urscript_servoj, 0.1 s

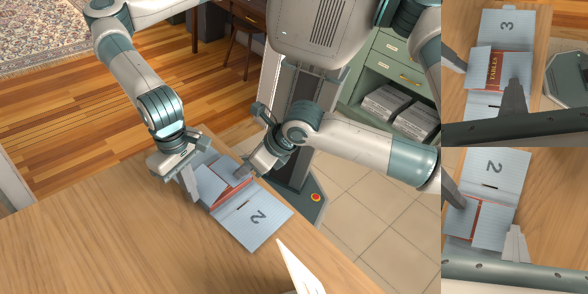R joints 80 27 -89 93 -91 75 -17, 620 -53 39, -5 24 -97, 99 -13 -8, 0. L joints 72 34 -85 119 -103 67 -9, 499 10 42, 1 -44 -90, -100 3 -2, 0. Torso joints 748. Base. Camera 977 206 669, -61 -33 -72, -52 85 5
servoj([1.4008, 0.4774, -1.5583, 1.6208, -1.5824, 1.3116, -0.3052]) # right
rq_move(255) # right
servoj([1.2494, 0.6018, -1.4780, 2.0782, -1.8040, 1.1624, -0.1575]) # left
rq_move(255) # left
set_torso([0.748])
set_base([0.000, 0.000, 0.0000])

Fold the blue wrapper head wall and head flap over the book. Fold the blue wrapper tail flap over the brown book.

servoj([1.3339, 0.6315, -1.5145, 1.8083, -1.6102, 1.1391, -0.3051]) # right
rq_move(254) # right
servoj([1.2403, 0.5934, -1.4908, 2.0638, -1.8359, 1.1620, -0.1527]) # left
set_torso([0.747])
set_base([0.000, 0.000, 0.0003])
